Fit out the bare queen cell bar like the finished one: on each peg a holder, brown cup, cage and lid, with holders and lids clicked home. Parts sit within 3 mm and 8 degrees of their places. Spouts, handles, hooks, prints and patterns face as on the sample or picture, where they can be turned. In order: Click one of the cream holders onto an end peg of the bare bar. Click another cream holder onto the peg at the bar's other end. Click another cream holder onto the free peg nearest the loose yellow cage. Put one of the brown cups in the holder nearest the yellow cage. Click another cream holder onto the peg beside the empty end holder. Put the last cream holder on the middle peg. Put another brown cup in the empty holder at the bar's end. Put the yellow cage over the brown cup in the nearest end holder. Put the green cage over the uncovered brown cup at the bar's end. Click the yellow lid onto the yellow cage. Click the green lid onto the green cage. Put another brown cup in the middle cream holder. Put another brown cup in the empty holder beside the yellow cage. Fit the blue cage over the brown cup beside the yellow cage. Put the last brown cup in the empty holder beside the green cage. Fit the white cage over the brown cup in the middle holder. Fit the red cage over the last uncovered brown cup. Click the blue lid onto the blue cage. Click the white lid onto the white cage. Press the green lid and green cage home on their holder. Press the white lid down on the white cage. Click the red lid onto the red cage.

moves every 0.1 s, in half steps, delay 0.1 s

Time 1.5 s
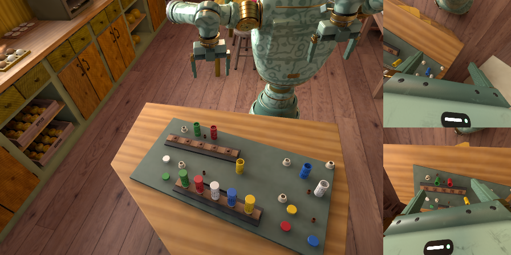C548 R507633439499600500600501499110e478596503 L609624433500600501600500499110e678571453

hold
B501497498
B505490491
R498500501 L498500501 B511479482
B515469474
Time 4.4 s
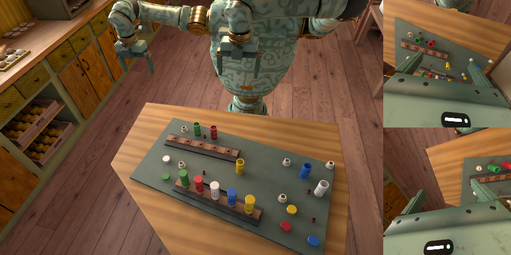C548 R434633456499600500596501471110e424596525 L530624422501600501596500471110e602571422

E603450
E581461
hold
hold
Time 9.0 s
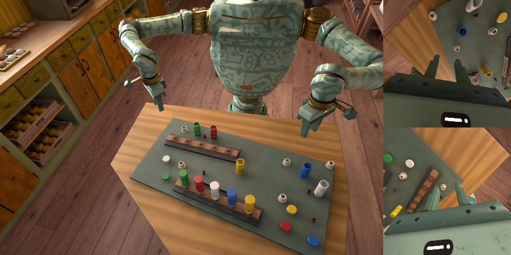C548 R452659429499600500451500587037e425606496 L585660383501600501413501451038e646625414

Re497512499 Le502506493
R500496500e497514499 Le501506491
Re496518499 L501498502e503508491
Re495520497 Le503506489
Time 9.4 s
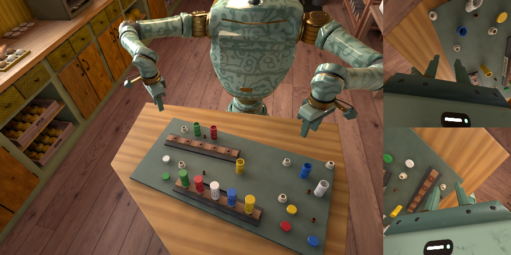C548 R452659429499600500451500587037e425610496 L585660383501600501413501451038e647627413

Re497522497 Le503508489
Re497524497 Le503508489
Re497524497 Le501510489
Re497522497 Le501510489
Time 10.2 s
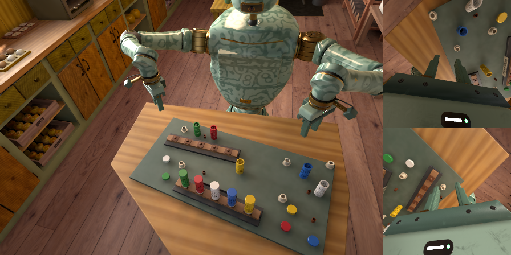C548 R452659429499600500451500587037e423619494 L585660383501600501413501451038e647631408

R501500502e499512496 Le501506496
R501500502e499508498 L501500502
hold
hold
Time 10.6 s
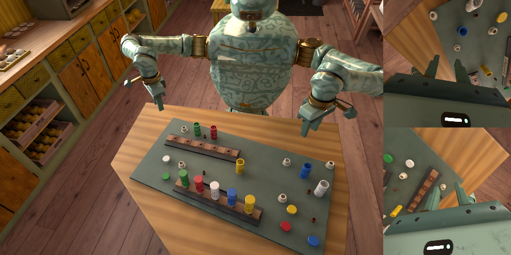C548 R452659429499600500451500587037e423621493 L585660383501600501413501451038e647632407

hold
hold
hold
R502500499500496500500 L511512495
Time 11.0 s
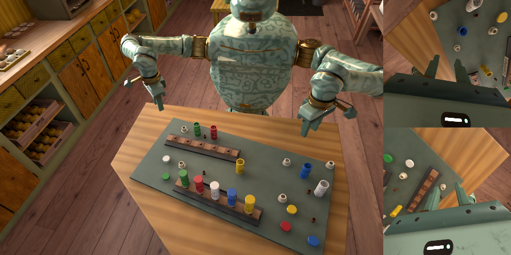C548 R452659429499600500451500587037e423621493 L585660383501600501413501451038e647632407

R504498501500490500500 L529522491e525506513
R511496503500482500500 L557532480e546506526
R516496503500476500500 L579538471501502502500e559510536
R520498502500470500500 L590548468
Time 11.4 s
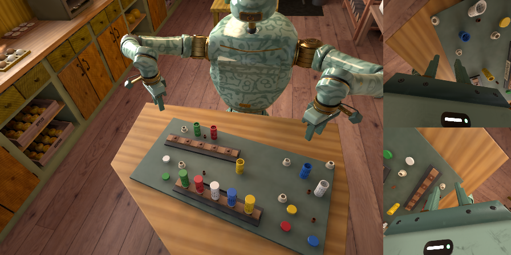C548 R453658429499600500445500584037e423621493 L591664381501600501413501451038e652633410

R521496502500466500500 L587552469
R521496502500462500500 L566554477
R521496502500462500500 L542556487
R521498502500464500500 L519560494
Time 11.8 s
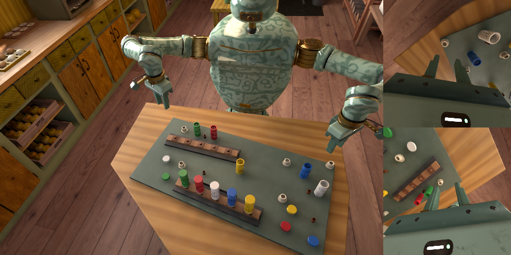C548 R458658429499600500424499565037e424622490 L609677374500600502412500452038e664642418

R521500502500464500500 L504560499
R522500504500464500500 L500550500
R522502504500464500500 L499540503
R522504504499464498500 L499524503
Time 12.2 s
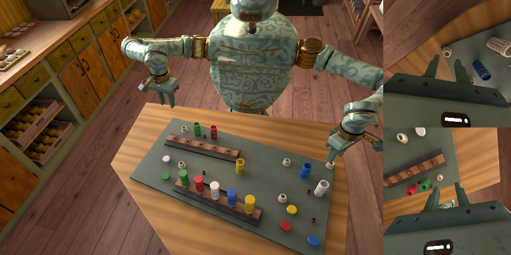C548 R462658430499600500409499542037e425622487 L611688373500600501412501452038e665647419

R521508502499464498500
R521512502500464500500 L500498500
R521514502500464500500
R522520504500464500500
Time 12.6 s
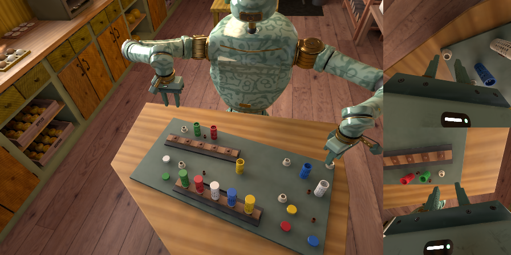C548 R467660430499600500401499516037e425625485 L610691374500600501412501452038e665647419

R522528504500464500500
R520536502499468498500
R515544502499472498500
R511558501500480500500
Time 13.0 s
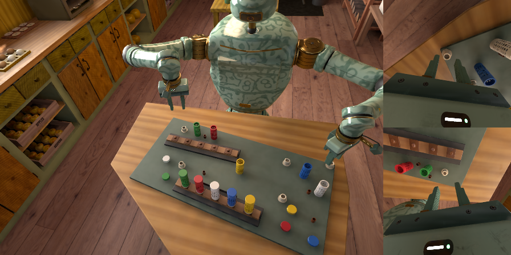C548 R471665430499600500400499494037e425629483 L611690374500600501412501452038e665647419

R507568502500488500500
R504580501
R500582500
R501570502
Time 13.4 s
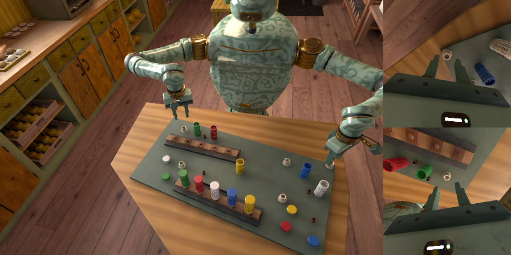C548 R472680430499600500401499483037e424639482 L610690374500600501412501452038e665647419

R501550502
R501526502
hold
hold
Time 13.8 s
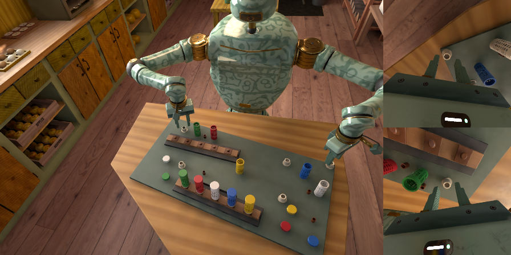C548 R472691430500600500401499483037e424646483 L610690374500600501412501452038e665647419

hold
L503508501
L503518501
L502524499
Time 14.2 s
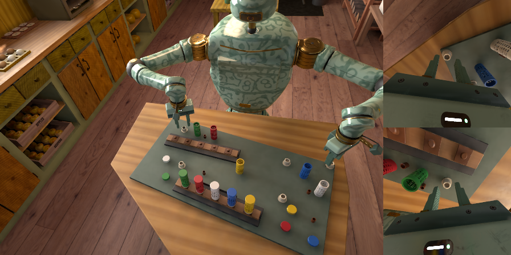C548 R472691430500600500401500483037e424646483 L611692374500600501412501452038e665648419

L500526500
L500524500
L501520502
L501512502
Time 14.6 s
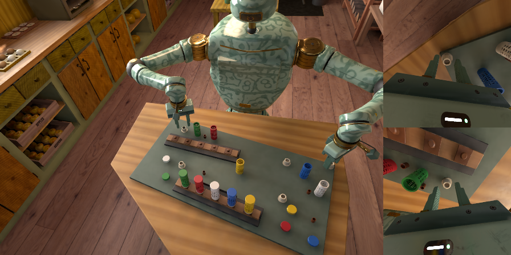C548 R472691430500600500401500483037e424646483 L611697373500600501412501452038e665650420

L500508500
L500504500
hold
hold
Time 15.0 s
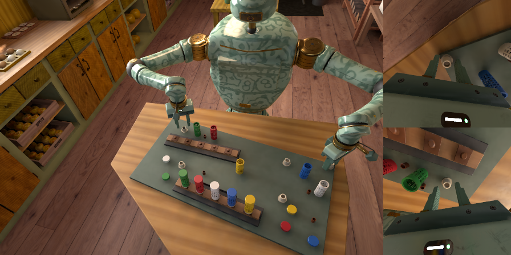C548 R472691430500600500401500483037e424646483 L611699373500600501412501452038e666651420

L501498502500500500479
hold
hold
hold
L498496501
